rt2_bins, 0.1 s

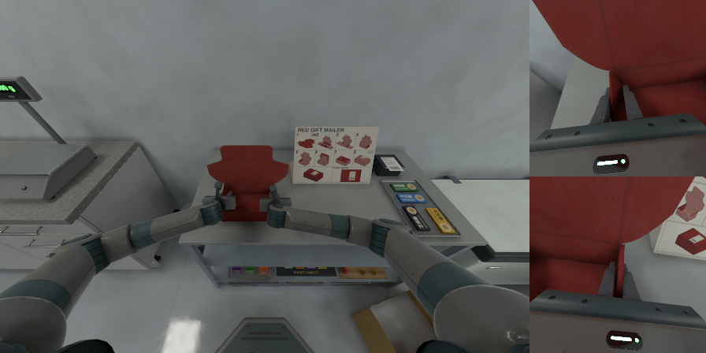R 689 -42 33, 83 0 -56, 0 -100 0, 14. L 684 188 45, 81 1 -59, 1 -100 0, 25. Base. Head 0 45. Camera 135 1 718, 71 0 -71, 0 -100 0

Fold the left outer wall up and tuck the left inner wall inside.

0 128 128 128 128 128 128 228 128 128 127 128 127 128 224 128 128 128 128 128
